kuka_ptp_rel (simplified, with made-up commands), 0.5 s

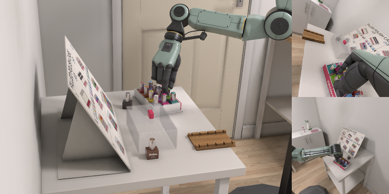R joints 31 1 94 37 -88 -80, 480 -94 72, 1 1 -100, 65 76 2, 14, tips 19 33 149, 20 79 150, 8 53 87, -13 49 78. Torso joints 798. Base. Camera 865 1152 632, -22 -88 -42, -97 23 2

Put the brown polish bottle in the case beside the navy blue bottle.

PTP_REL {A1 -12.12, A2 -6.52, A3 12.83, A4 -6.95, A5 12.95, A6 24.81}
GRIP(13.9)
SET_middle({middle_x 0.6, middle_y 0.1, middle_z 1.4})
